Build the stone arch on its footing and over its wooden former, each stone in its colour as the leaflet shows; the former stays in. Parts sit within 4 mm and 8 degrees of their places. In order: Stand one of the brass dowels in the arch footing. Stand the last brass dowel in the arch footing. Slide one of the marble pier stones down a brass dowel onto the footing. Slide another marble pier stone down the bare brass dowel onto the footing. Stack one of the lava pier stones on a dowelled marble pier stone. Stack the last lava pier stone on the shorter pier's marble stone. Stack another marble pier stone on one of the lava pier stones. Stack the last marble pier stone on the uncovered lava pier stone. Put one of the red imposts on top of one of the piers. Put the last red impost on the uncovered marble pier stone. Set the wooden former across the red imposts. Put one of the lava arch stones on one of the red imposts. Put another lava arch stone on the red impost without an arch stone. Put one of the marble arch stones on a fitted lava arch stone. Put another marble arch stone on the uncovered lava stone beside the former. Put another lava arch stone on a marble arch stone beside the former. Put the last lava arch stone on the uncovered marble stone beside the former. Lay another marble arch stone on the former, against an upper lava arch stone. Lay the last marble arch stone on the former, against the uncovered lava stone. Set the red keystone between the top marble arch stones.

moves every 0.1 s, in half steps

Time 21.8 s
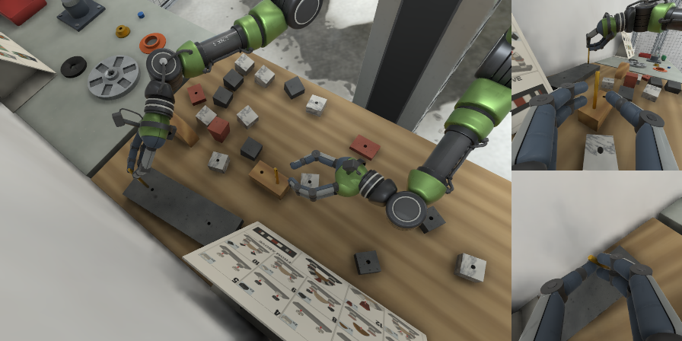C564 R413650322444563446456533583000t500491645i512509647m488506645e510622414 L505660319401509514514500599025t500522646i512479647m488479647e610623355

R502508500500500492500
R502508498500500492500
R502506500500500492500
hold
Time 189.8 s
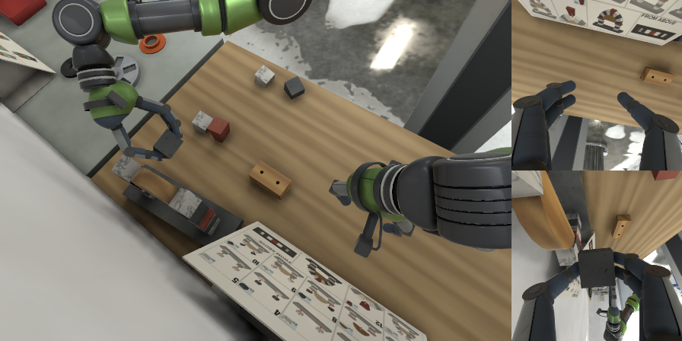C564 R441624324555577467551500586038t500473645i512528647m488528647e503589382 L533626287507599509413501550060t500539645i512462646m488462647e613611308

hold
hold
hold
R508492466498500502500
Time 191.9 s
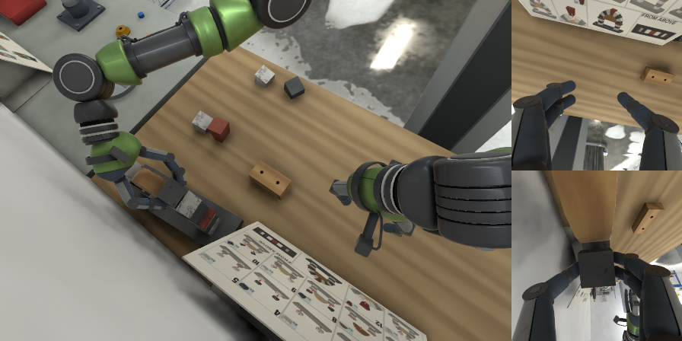C564 R443631301555577467551500586038t500473645i512528647m488528647e501581370 L534626287507599509413501550060t500539645i512462646m488462647e613611308

R498512504
R500508504
R502508504
hold
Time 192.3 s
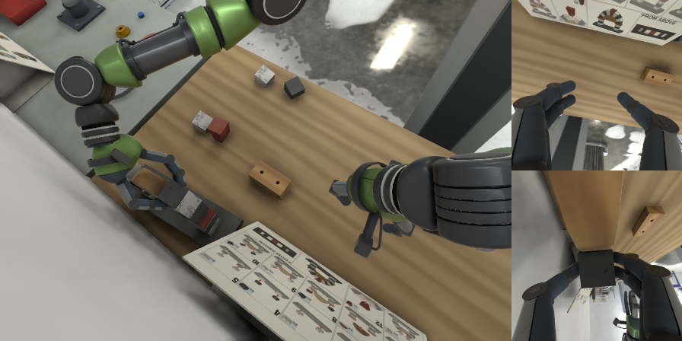C564 R442633301556576468551500586038t500473645i512528647m488528647e499578370 L534626287507599509413501550060t500539645i512462646m488462647e613611308

R504500502t500516496i500485496m500485496
R504498500t500505499i500495499m500495499
Rt500499500i500501500m500501500
Rt500498500i500502500m500502500
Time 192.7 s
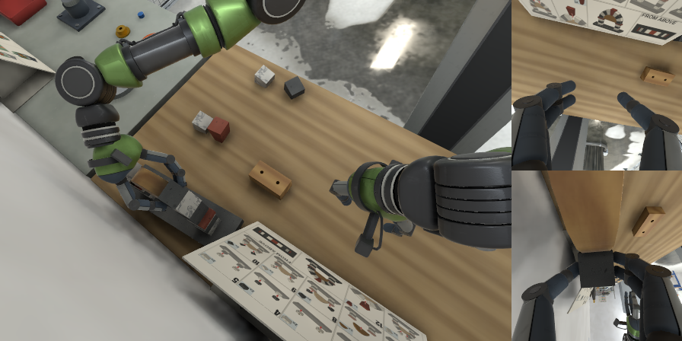C564 R442633301555577468551500586042t500470645i512529647m488529647e499578370 L534626287507599509413501550060t500539645i512462646m488462647e613611308

Rt500497500i500503500m500503500
Rt500497500i500504500m500504500
Rt500493500i500507500m500507500
hold
hold
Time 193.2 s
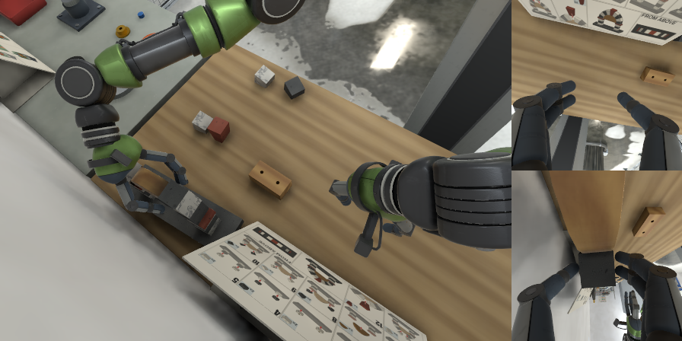C564 R442633301555577468551500586051t500466645i512534647m488534647e499578370 L534626287507599509413501550060t500539645i512462646m488462647e613611308

hold
hold
Rt500499501
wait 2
R496472506
R488448514
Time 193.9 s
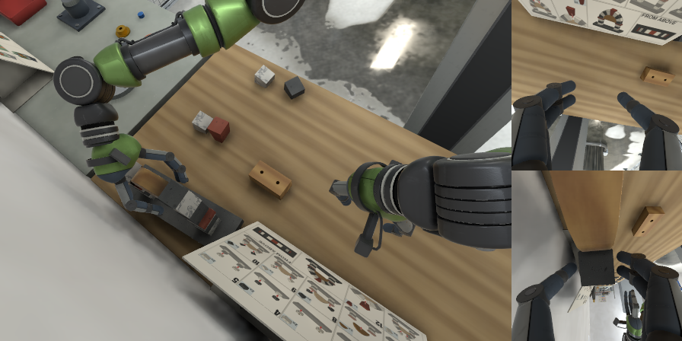C564 R441632302556577468551500586058t500462646i512537647m488537647e499578370 L534626287507599509413501550060t500539645i512462646m488462647e613611308

R476438536498502504500
R475450562496504508500
R477482596494508512500
R484510624494512514500
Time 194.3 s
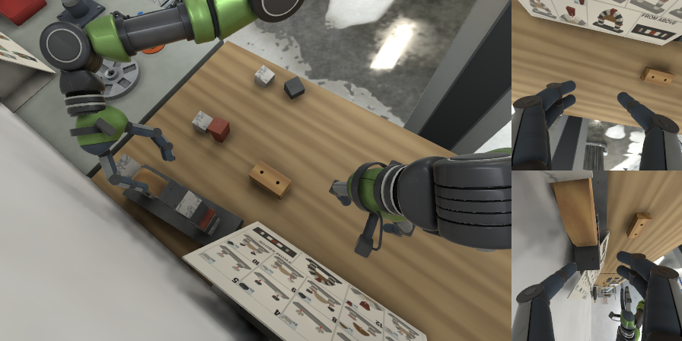C564 R436625313550579464553504585058t500462646i512537647m488537647e499582375 L534626287507599509413501550060t500539645i512462646m488462647e613611308

R496532640494514514500
R508542644496514514500
R522548644498514512500
R532552640500516510500
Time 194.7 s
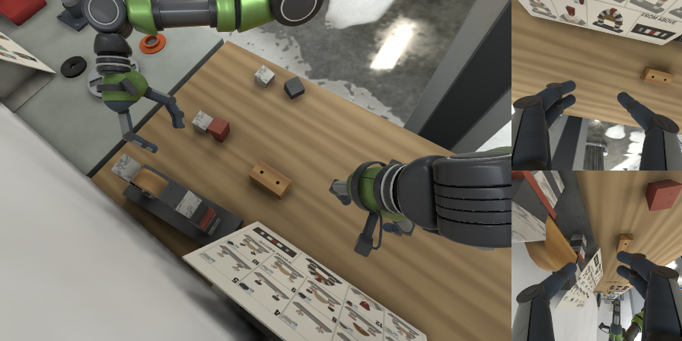C564 R437632337540581458560511579058t500462646i512537647m488537647e508597389 L534626287507599509413501550060t500539645i512462646m488462647e613611308

R544556635500516506500
R554556633500516504500
R564556629502516502500
R576554625502516500500
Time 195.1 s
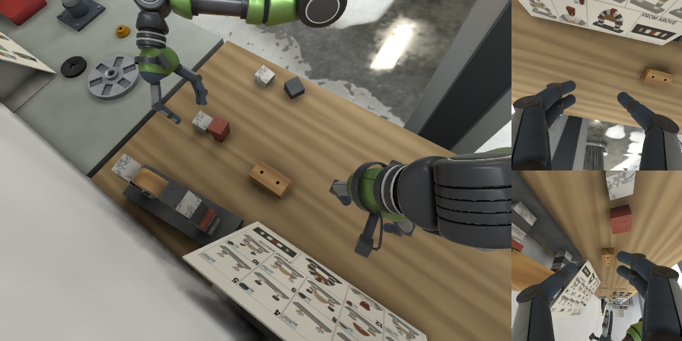C564 R445642360534583455567512573058t500462646i512537647m488537647e522609400 L534626287507599509413501550060t500539645i512462646m488462647e613611308

R586552617502516498500
R595548611502516498500
R605544603502516496500
R613542597502518496500
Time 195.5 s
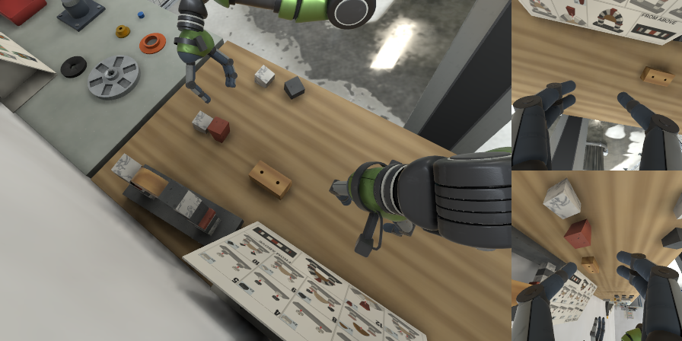C564 R461651378530583452575511566058t500462646i512537647m488537647e540618406 L534626287507599509413501550060t500539645i512462646m488462647e613611308

R621540586502518492500
R627540578500518492500
R633536568500518488500
R639534560498518486500
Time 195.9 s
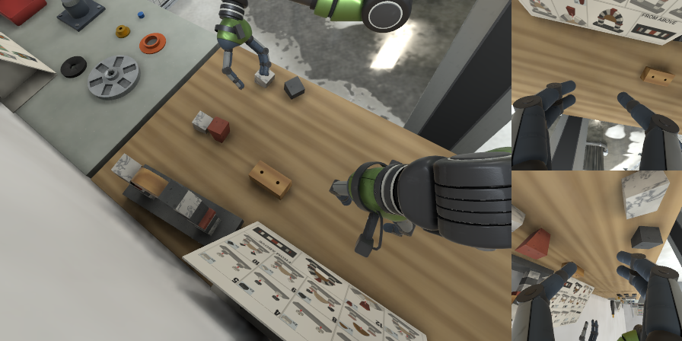C564 R482657392528581449582508557058t500462646i512537647m488537647e561623406 L534626287507599509413501550060t500539645i512462646m488462647e613610308

R639530548498520484500
R632530536496520484500
R606532525496516486500
R576534513498510490500
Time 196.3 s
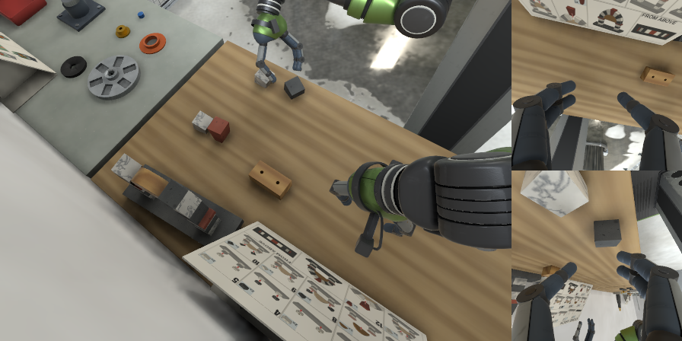C564 R503663398528578443588502547058t500462646i512537647m488537647e579623399 L534626287507599509413501550060t500539645i512462646m488462647e613610307

R542528507
R522518502500502496500
R510508502
hold
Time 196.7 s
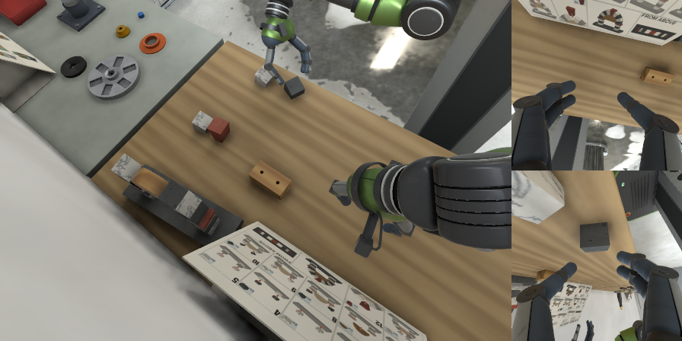C564 R507666398529577443589500546058t500462646i512537647m488537647e582623397 L534626287507599509413501550060t500539645i512462646m488462647e613610307

hold
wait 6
R500500500
hold
hold
